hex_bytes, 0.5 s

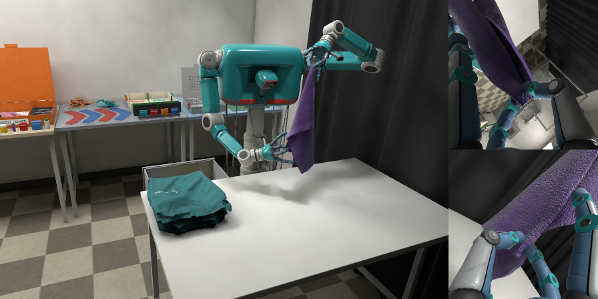R 321 585 1437, 94 -32 -11, -12 0 -99, 0, tips 0 -7 120, 75 0 122, 0 5 119, -75 0 122. L 379 206 1427, -49 67 -56, 68 -10 -72, 0, tips 0 8 120, 83 0 119, 0 -3 118, -75 0 122. Base. Camera 1615, 1 39 92, 100 -3 0

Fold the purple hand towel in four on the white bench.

8608A478B89976782BFFF8008008008008008008008008008008008008CA88F7B871983B5E5FFF800800800800800800800800800800800800800800800
